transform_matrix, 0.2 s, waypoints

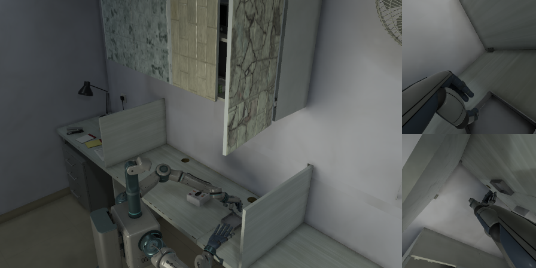R 473 -175 224, 44 19 88, 77 44 -47, 27, tips 55 104 74, 27 141 92, 4 151 96, -18 142 92, -40 121 81. L 717 39 63, 18 -11 -98, -98 5 -19, 24, tips 15 -27 123, 21 -66 123, 4 -66 123, -13 -67 120, -28 -70 108. Camera -386 -1365 1517, 45 76 -46, 86 -51 1
right matrix: 0.470 0.768 0.435 0.473 -0.881 0.435 0.185 -0.175 -0.047 -0.471 0.881 0.224; gripper: 0.027; thumb: 0.055 0.104 0.074; index: 0.027 0.141 0.092; middle: 0.004 0.151 0.096; ring: -0.018 0.142 0.092; little: -0.040 0.121 0.081
left matrix: -0.074 -0.980 0.184 0.717 -0.992 0.053 -0.113 0.039 0.101 -0.190 -0.976 0.063; gripper: 0.024; thumb: 0.015 -0.027 0.123; index: 0.021 -0.066 0.123; middle: 0.004 -0.066 0.123; ring: -0.013 -0.067 0.120; little: -0.028 -0.070 0.108

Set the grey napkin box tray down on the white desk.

right matrix: 0.470 0.768 0.435 0.472 -0.881 0.435 0.185 -0.174 -0.048 -0.471 0.881 0.224; middle: 0.005 0.151 0.096; ring: -0.018 0.142 0.091; little: -0.040 0.120 0.080
left matrix: -0.050 -0.960 0.275 0.692 -0.988 0.007 -0.156 0.045 0.148 -0.280 -0.949 0.102; gripper: 0.023; thumb: 0.015 -0.028 0.122; middle: 0.005 -0.066 0.123; little: -0.028 -0.071 0.108
